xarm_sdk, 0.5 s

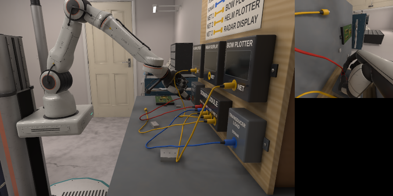R 713 -7 936, 79 -11 -61, 5 99 -11, 0, tips 24 51 154, 29 81 158, 9 64 89, -14 60 80, -31 59 72. Base. Camera 448 -959 1175, 5 97 -23, 100 -5 -1
arm.set_servo_cartesian([713.3, -7.3, 936.4, -169.5, 51.8, -174.6])
arm.set_gripper_position(1)
arm.move_thumb(23.9, 51.0, 154.0)
arm.move_index(29.4, 81.0, 157.7)
arm.move_middle(9.2, 63.9, 88.7)
arm.move_ring(-14.0, 60.1, 79.6)
arm.move_little(-31.2, 59.2, 72.3)
base.move(0.0, 0.0, 0.0)

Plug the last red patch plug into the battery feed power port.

arm.set_servo_cartesian([712.9, -7.2, 936.1, -169.5, 51.8, -174.6])
arm.set_gripper_position(0)
arm.move_thumb(26.7, 70.6, 144.3)
arm.move_index(29.4, 60.5, 145.4)
arm.move_middle(9.2, 63.9, 88.6)
arm.move_ring(-14.2, 59.9, 79.6)
arm.move_little(-30.4, 58.9, 72.0)
base.move(-0.1, 0.0, 0.0)
